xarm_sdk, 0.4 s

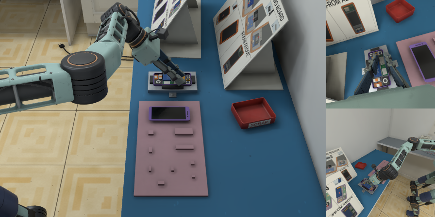R 661 343 847, 64 -12 -76, -19 -98 0, 21. Camera 430 -632 1692, 13 70 -70, 98 -18 0
arm.set_servo_cartesian([660.9, 342.8, 847.3, -179.8, -40.3, -11.0])
arm.set_gripper_position(127)

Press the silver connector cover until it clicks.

arm.set_servo_cartesian([662.7, 345.4, 847.2, -179.3, -40.5, -10.9])
arm.set_gripper_position(0)
